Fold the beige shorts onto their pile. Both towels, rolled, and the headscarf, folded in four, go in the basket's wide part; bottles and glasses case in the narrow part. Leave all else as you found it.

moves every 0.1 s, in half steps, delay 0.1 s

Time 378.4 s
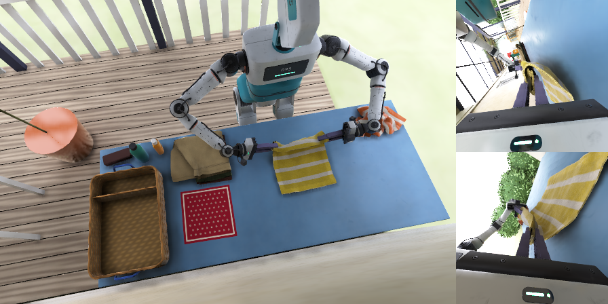C568 R555800380596522518479597490011e436751408 L608800389404522484523597497012e684763471

R497500499572518513500 L503500501574482513500
R497500499574518513500 L503500501572482513500
R497500499574518513500 L504500499572482511500e501498504
R497500499568516513500 L504500499569484510500
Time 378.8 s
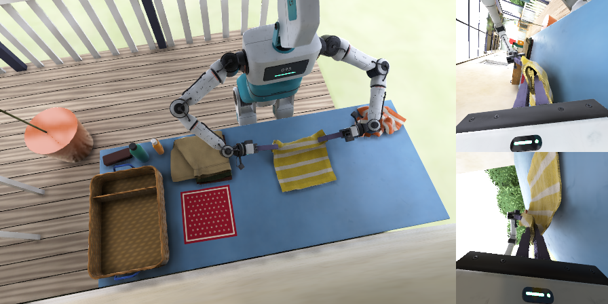C568 R555800380596522518472585545011e437749407 L608800389404522483510585551012e684763472

R497500497541510507500 L504500501542490507500
R497500497514504504500 L504500501516496503500
hold
L504500499
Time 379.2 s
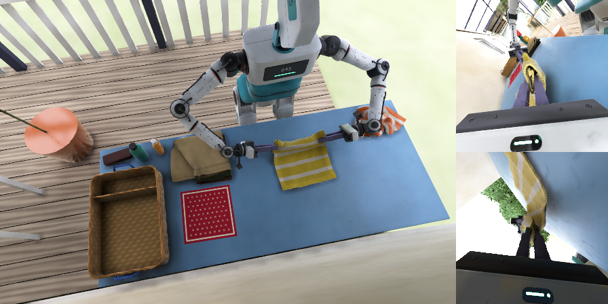C568 R555799380596521518472569567011e437748406 L608800389404522483503569572012e684763471

hold
hold
hold
R497502499530508507500e501486496 L504500499529492505500
R497502499561516511500 L504500499562484508500e501500504
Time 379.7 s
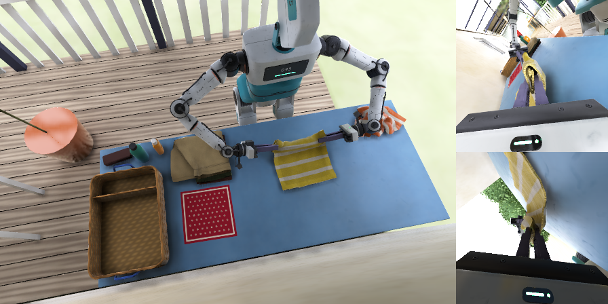C568 R555800380596522518472562574011e437747406 L608800389404522483500562578012e684763471

R497500497572518513500 L504500501573482511500
R496502499575518515497 L503500501574482513500
R497502499575518515500 L504500499574482513500e501498502
R497502499574518513500 L504500499574482513500
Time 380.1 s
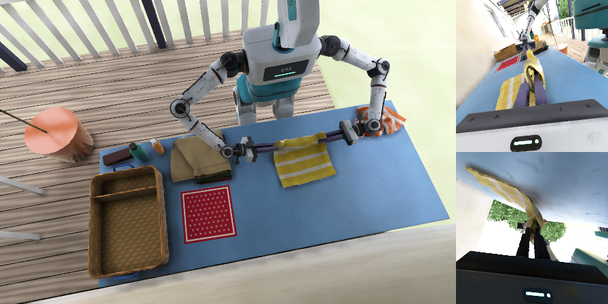C568 R555800380596521517481510598010e438744404 L608800389404522483485511598012e684763472

R497500499574518513500 L503500501576482512500
R497500499575516515500 L504500501576482512500e501500502
R498500501575516515500e507476489 L504500499574482513500
R498502501575518515500 L502500499574482513497e500500500
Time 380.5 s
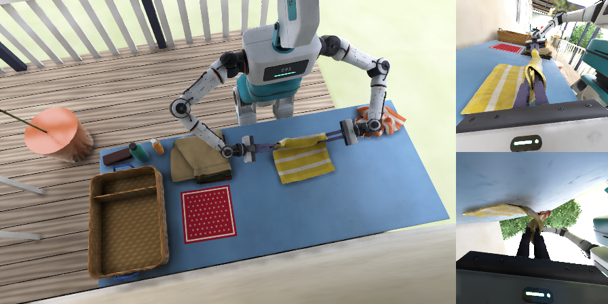C568 R555800380596521517495454589010e439741402 L609800389404522483474455585012e684762472

R498502501574518513500e501490497 L502498499574482513500
R500500500574516513500e500500500 L502500499574484513500
R500500500574516513500 L502500499574484513500
R500500500574516513500e503496497 L500500500576482512500
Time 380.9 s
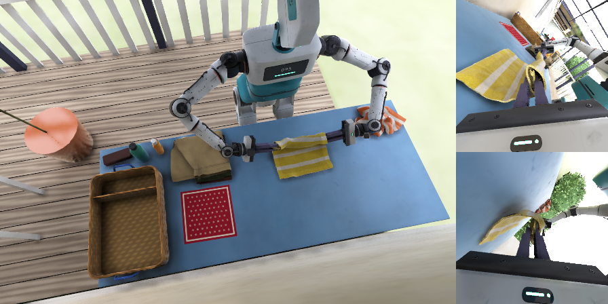C568 R555800380596522516511414550010e440739402 L609800389404522483473415544011e684761471

R500500500574516513500e500500500 L502500499576482512500
R498500501570516512500 L503500501569484510500
R498500501543510509500 L501500502542490507500
L500498500
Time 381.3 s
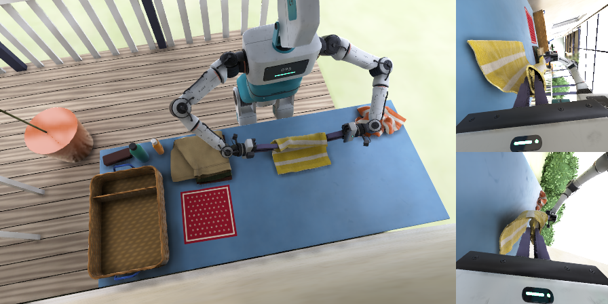C568 R555800380596522516522403505010e440738401 L609800389404523483477403498011e685759470

R500500500503500501500 L500500500
L500500500500500500500
hold
R499502503 L501502502
R498512511500500506500 L498512511502500495500
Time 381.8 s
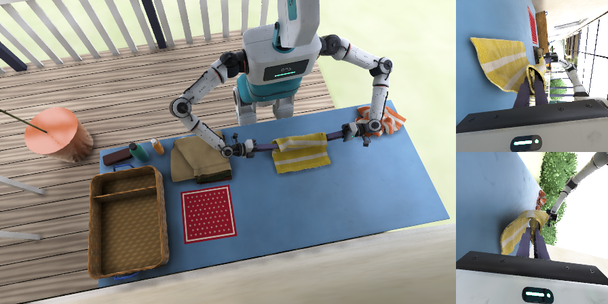C568 R555800380596523516522403504010e440738401 L609800389404523483477403497011e685759470

R497522522499500511500e492506509 L496522520502500489500
R496526525498500513500 L496526527502500487500
R494528525498500513500 L496528527504500486500
R494528525498500513500 L496528525504500486500
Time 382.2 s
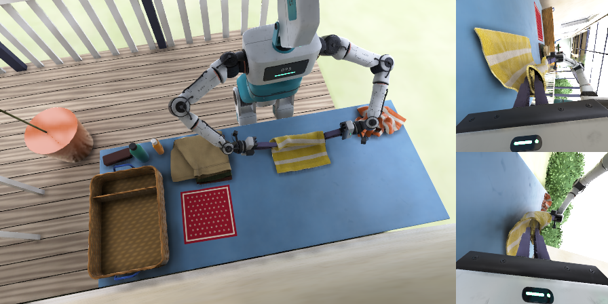C568 R554805385594531516531405506010e439738403 L608806394407532484468405495011e686756473

R495530527497500516500 L496528525502500487500
R495530527498500518500 L497530528503500484500
R495532527498500518500 L497532528502500482500
R495534527498498518500 L496534527502500482500
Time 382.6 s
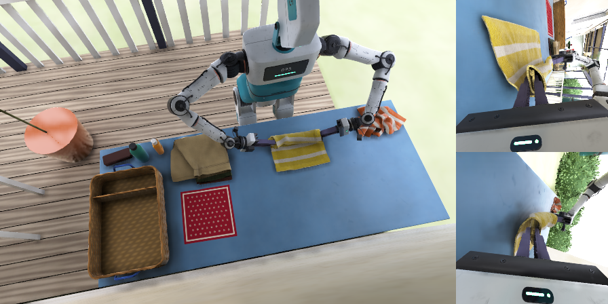C568 R553812391589543515542410507010e438736403 L607812400411543484458410493011e687754477

R494532525498498518500 L496532525504500482500e506474500
R496520514498500511500 L499520515e506472494
L502506506e503486497
hold
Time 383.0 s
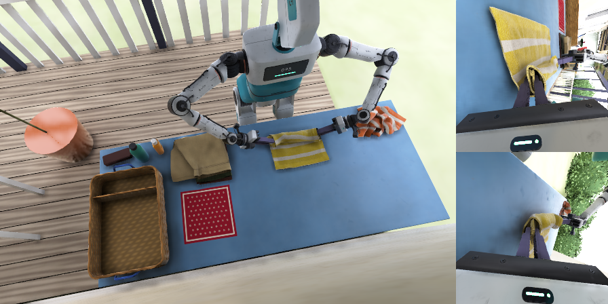C568 R552817394586550514549413509010e440734402 L606817404415550485451413492011e688750477

hold
L500500500499500498507
hold
hold
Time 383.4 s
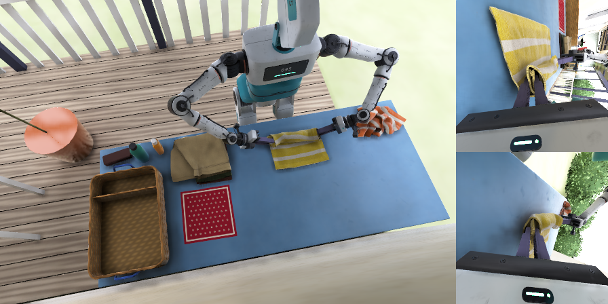C568 R552816394586550514549413509010e440734402 L606817404415550485450413492011e688750477

hold
hold
hold
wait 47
L516496503
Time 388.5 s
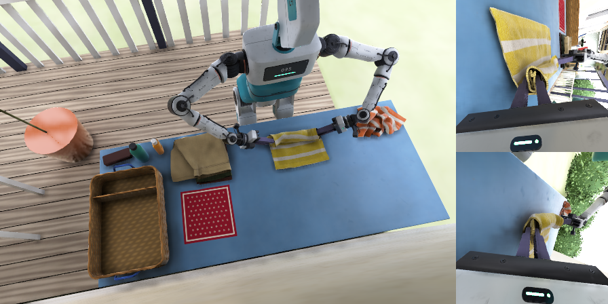C568 R552816394586550514549413509010e440734402 L606817404415550485450414492018e688750477

L529494505
L535494505500500500497
L534492505500500500509
L534492505500500500500
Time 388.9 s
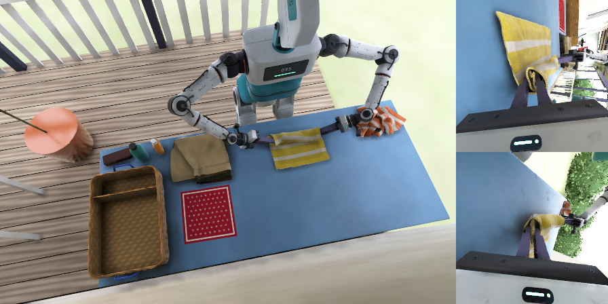C568 R552816394586550514549413509010e440734402 L612816405415550485450414492018e689748480

L534492505
L529486505
L525480504
L520478504
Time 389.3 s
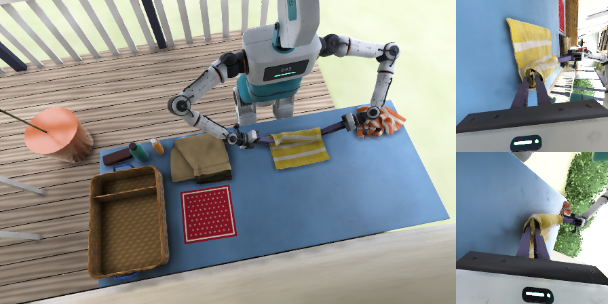C568 R552816394586550514549413509010e440734402 L619813406415550485450414492017e689745483

L520480504
L511488502
L503496501
hold
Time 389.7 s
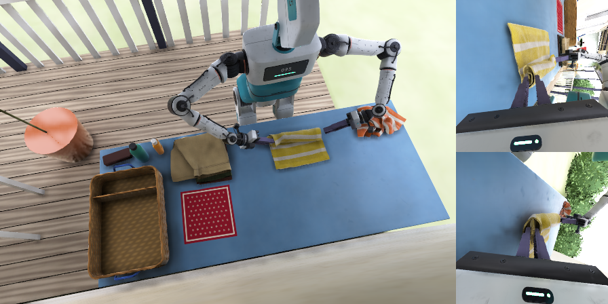C568 R552816394586550514549413509010e440734402 L622809407415550485450414492017e690744485

hold
R500500500500500500508
hold
hold
hold
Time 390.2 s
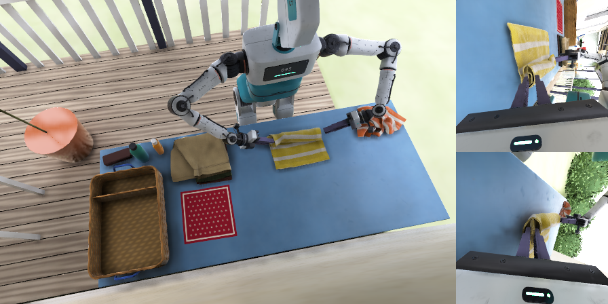C568 R552816394586550514549413509018e440734402 L622809407415550485450414492017e690744484

hold
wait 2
R485498499 L500500500491506499500
R472494497 L500498500484510497500
R465492495 L500496500482512496500
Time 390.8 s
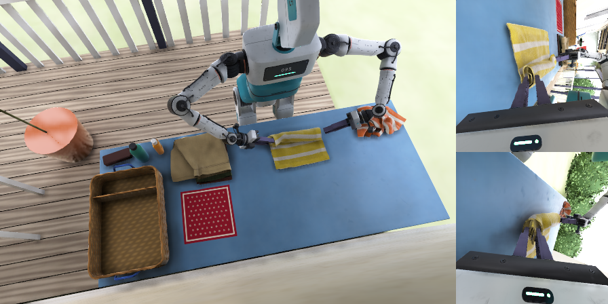C568 R550816394586550514549413509018e438733404 L622809407415550485450414497017e690744484

R464492493 L500496500480512496500
R466492493 L500498500480512498500
R466490495e478500529 L500498500480510496500
R469484496e472504537 L500496500477512495500
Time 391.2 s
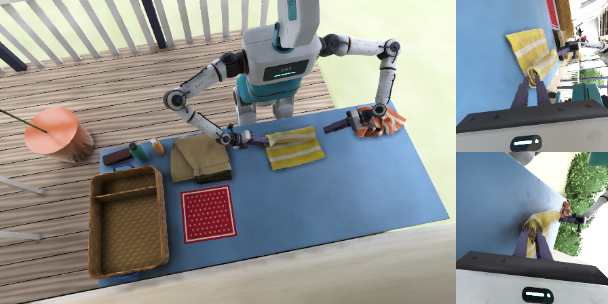C568 R542814393586550514549413509018e433731410 L622809407415550485448416514017e690744485

R473476495e474498536 L500494500473516495500
R475470496e475498538 L500496500471518495500
R478472497e477502537 L500496500473516496500
R487482498e485502524 L500498500484510497500
